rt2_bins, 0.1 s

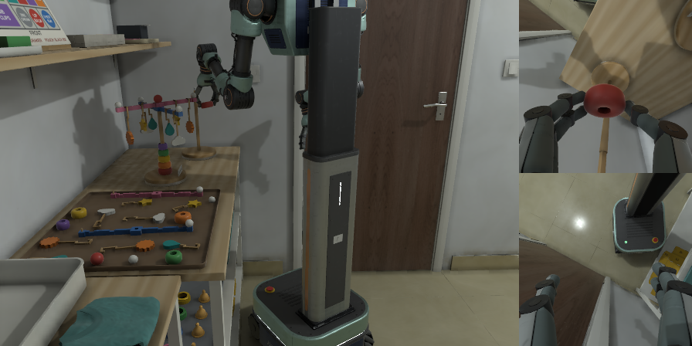R 314 -258 865, -30 -5 -95, 0 100 -5, 126, tips 0 -75 146, 12 74 147, -12 74 147. L 484 234 1095, 30 -5 -95, -7 99 -7, 50, tips 0 34 145, 12 -34 147, -12 -33 147. Base. Camera -1220 972 1390, 81 -48 -33, -52 -86 -2

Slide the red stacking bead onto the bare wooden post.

0 128 128 128 128 128 128 0 128 128 128 128 128 128 128 128 128 144 129 142 131 119 126 183 128 128 128 128 128 128 128 128 128 128 128 128
